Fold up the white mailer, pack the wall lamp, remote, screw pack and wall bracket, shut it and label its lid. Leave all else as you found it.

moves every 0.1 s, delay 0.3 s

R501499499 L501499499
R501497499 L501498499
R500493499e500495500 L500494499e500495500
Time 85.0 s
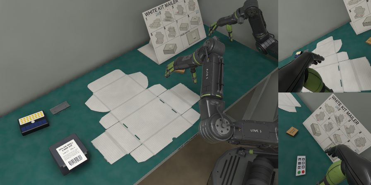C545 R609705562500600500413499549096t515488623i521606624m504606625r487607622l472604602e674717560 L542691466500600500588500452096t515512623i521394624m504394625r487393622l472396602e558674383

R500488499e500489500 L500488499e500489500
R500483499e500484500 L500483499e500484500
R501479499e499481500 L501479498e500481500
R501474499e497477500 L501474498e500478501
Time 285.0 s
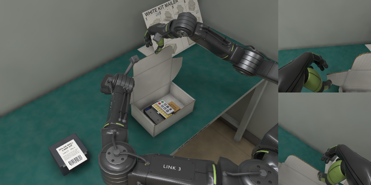C545 R511658474488598517441479578031t515524624i524570625m506570625r490540567l479539560e598654443 L474686445527587542584500445034t515478625i524429625m506429625r490460567l478461560e483643333

R502505501
R502515500
R502523499
R501525499
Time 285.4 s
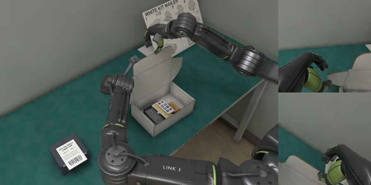C545 R510658474488598517441479578031t515524624i524570625m506570625r490540567l479539560e597654443 L474686444527587542584500446034t515478625i524429625m506429625r490460567l478461560e483643333

R501519500
R502508500
hold
hold
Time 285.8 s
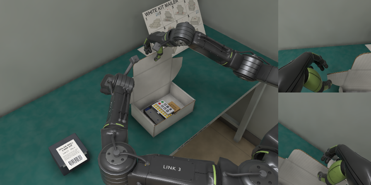C545 R510668474488598517441479578031t515524624i524570625m506570625r490540567l479539560e599660443 L474686445527587542584500445034t515478625i524429625m506429625r490460567l478461560e483643333

Rt500505500i500496500m500496500
hold
Ri500496500m500496500
Rt500504500i500496500m500496500
Rt500503500i500496500m500496500
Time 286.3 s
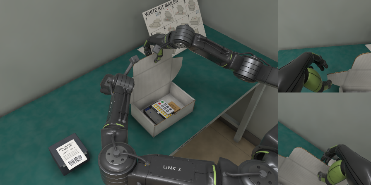C545 R510669474488598517441479578030t515525624i524569625m506569625r490540567l479539560e600661443 L474686444527587542584500445034t515478625i524429625m506429625r490460567l478461560e483643333

Rt500503500i500496500m500496500
Rt500503500i500495500m500496500
Rt500504500i500496500m500496500
Ri500495500m500496500
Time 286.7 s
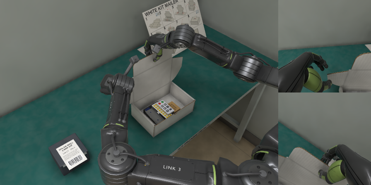C545 R510669474488598517441479578020t515530624i524565625m506564625r490540567l479539560e600661443 L474686444527587542584500446034t515478625i524429625m506429625r490460567l478461560e483643333

Rt500504500i500495500m500496500
Rt500504500i500495500m500496500
Rt500504500i500495500m500495500
Rt500504500i500495500m500495500
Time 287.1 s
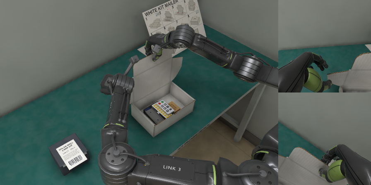C545 R510669474488598517441479578010t515534624i524559625m506559625r490540567l479539560e600661443 L474686444527587542584500445034t515478625i524429625m506429625r490460567l478461560e483643333

Rt500501500m500495500
Rt500507497i499497498m500498498r500500499l500500499
Rt501516494i498494497m499495497r500500497l501500497
Rt502523491i497492496m499493495
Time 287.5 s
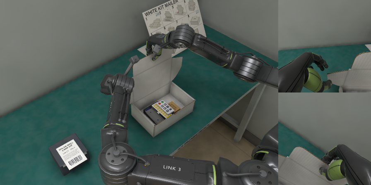C545 R510669474488598517441479578002t515537624i524554626m506554625r490540567l479539560e600661443 L474686444527587542584500445034t515478625i524429625m506429625r490460567l478461560e483643333

Rt502520492i497491496r500500497l501501497
R503499498503500503500t502520492i497490496m499491495r500500497l501500497
R506500494509500507500t502519492r500500497
R508501491513500510500r500500497l500500498
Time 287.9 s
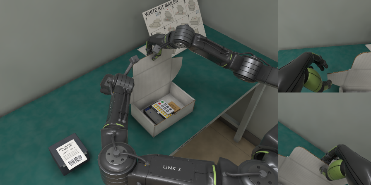C545 R510669474488598517441479578000t515539624i524553625m506553625r490540564l479539558e600661443 L474686444527587542584500445034t515478625i524429625m506429625r490460567l478461560e483643333

R509502491514499511500r500500497l500500498
R508503491514499511500
R508504491514500511500i498489495r500501497l500501498e519520502
R507506492514500511500
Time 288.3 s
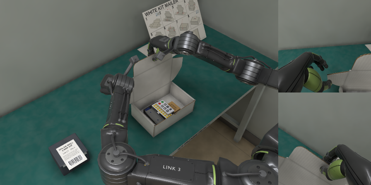C545 R512669473479594528444465575000t515540624i523553625m506553625r491540561l479539555e604667444 L474686444527587542584500445034t515478625i524429625m506429625r490460567l478461560e483643333

R507507492514500511500
R506508492514500511500t503518493r499501499l500501499
R506510493515500511500
R505512493515499511500
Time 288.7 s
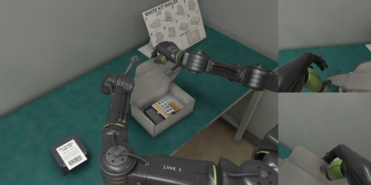C545 R514670470465581547451441565000t515540623i523554625m506554625r491541558l479540552e612676445 L474686444527587542584500445034t515478625i524429625m506429625r490460567l478461560e483643333

R505513494514499510500i497487495r500501499l500501499
R504514494514500510500e513515494
R503515495515500511500e511513494
R503516496515500511500t503516494i498486495m500488494r500501499
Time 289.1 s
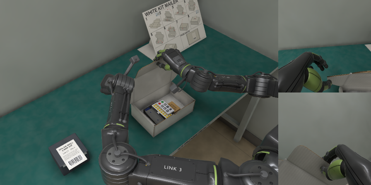C545 R516671467452562563463421549000t515541623i524554625m506554625r490541557l478541551e619685443 L474686444527587542584500445034t515478625i524429625m506429625r490460567l478461560e483643333

R503516496514500510500
R502515496514499510500
R502515496514499510500
R501516496512499509500
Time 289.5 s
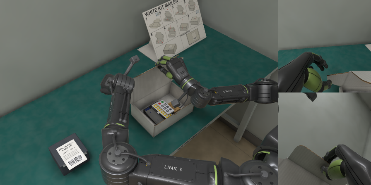C545 R518674465445538574478407531000t515542623i523554626m506555625r490542556l478542551e624691440 L474686444527587542584500445034t515478625i524429625m506429625r490460567l478461560e483643333

R501518496508499506500
R501518496504500503500t501509497i498494498m499495498
R501516496t500501500i500501500m500501500
R501515496t500499500i500503500m500503500
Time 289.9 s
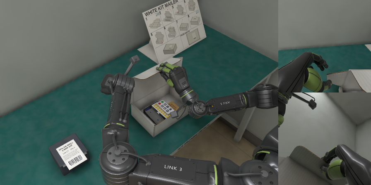C545 R519678464441516579491401513000t516541624i525553626m508554625r490543555l478542551e625694437 L475686445527587542584500445034t515478625i524429625m506429625r490460567l478461560e483643333

R501515497500500499500t500497500i500504500m500504500
R500516499t500499500i500500499m500500499
R499516500t500497499i500500499m500500499
R499515500t500488500i500512499m500511499r500499502l500499501
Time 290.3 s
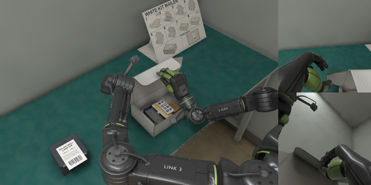C545 R520684462440508580496400507001t515540624i525556626m508556625r490543555l478542551e625697435 L474686445527587542584500445034t515478625i524429625m506429625r490460567l478461560e483643333

R499513501i499514498m500513499r500498506l501498505
R499509502t500490501i499512498m499511499r500499505l500498504
Ri497505498m498505499r500499507l501498506
Rt500498500i497500499m498501500
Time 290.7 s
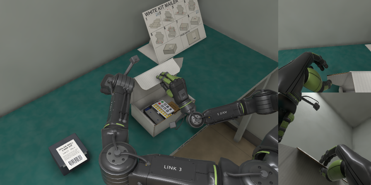C545 R520690462440508580495400507012t515536624i526562626m508562625r490543556l478542551e625698433 L474686444527587542584500446034t515478625i524429625m506429625r490460567l478461560e483643333

Ri498497500m498498500r500499504l501500504
Ri499495501m499496501l500500502
Ri499494500m499494500
Ri500493500m500494500r500500501
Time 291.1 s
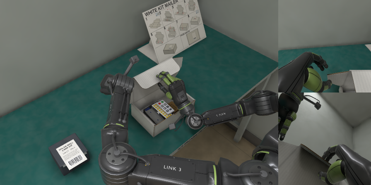C545 R519692462440508579495400507035t515526624i523576624m506575624r490541564l479539557e624698433 L474686444527587542584500446034t515478625i524429625m506429625r490460567l478461560e483643333

Ri500493500m500494500
Ri500494500m500494500
Ri500494499m501494499
R511495497499500499500t500497500i501497499m501498499e509498506
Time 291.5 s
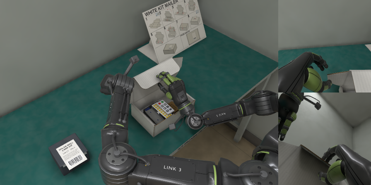C545 R519692462440508579495400507032t515525624i522573625m505573625r490540565l479539559e624698433 L474686444527587542584500446034t515478625i524429625m506429625r490460567l478461560e483643333

R527485488497500497500i501498500e526500511
R539479486493501496500i501500500e537502511
R542478490490501496500m500500499
R537483500488500496500m500501500
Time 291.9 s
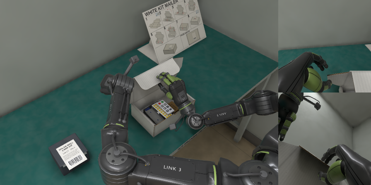C545 R521691461440509579495400507029t515525624i523569625m506569625r490540566l479539559e626698434 L474686444527587542584500445034t515478625i524429625m506429625r490460567l478461560e483643333

R529491512485499496500i500501500
R523496520483500497500i500502500m500502500
R521499521482500497500m500501500e522489511
R522499521482499497500
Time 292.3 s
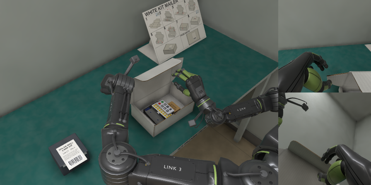C545 R537684457441524577488403521031t515523624i524569625m506569625r490540566l479539559e642698438 L475686444527587542584500445034t515478625i524429625m506429625r490460567l478461560e483643333

R522498522483499497500
R522498522483500497500
R522498522482500497500
R522499521482500497500e522479512
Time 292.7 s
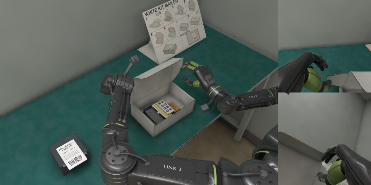C545 R546684465441546566483413546033t515523624i524571625m506571625r490540566l479539559e653694442 L474686445527587542584500445034t515478625i524429625m506429625r490460567l478461560e483643333

R522499522482500497500e522476512
R520499522482499497500e521476510
R518499522482499497500e518477509
R513499522483500497500e511479509
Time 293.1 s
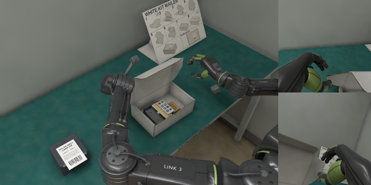C545 R556685474443564551479428567033t515523624i524571625m506571625r490540566l479539559e663687446 L474686445527587542584500445034t515478625i524429625m506429625r490460567l478461560e483643333

R504498522483499497500
R495498522482499497500
R487498522482500497500
R481498521483499497500
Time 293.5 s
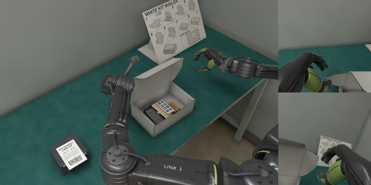C545 R563685483445578532476449583033t515523624i524571625m506571625r490540566l479539559e670677450 L475686445527587542584500446034t515478625i524429625m506429625r490460567l478461560e483643333

R479497521483499497500
R479497521482499497500
R480498521483500497500
R485498516487500498500
